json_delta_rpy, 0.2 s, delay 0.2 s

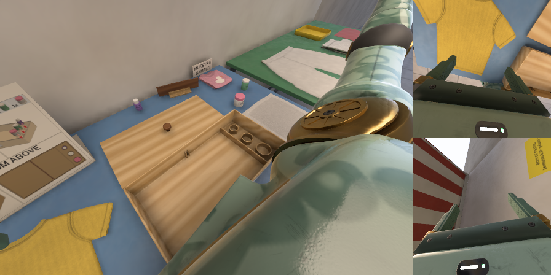R 215 -972 600, 28 -78 55, 61 -30 -73, 110. L 380 198 232, 1 0 -100, -1 -100 0, 110. Base. Head -48 52. Camera 149 -56 489, 41 -46 -79, -74 -67 0

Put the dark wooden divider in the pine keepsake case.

{"right": {"position": {"x": 0.4, "y": 0.4, "z": -4.1}, "rotation": {"roll": -0.2, "pitch": 2.7, "yaw": 1.7}}}
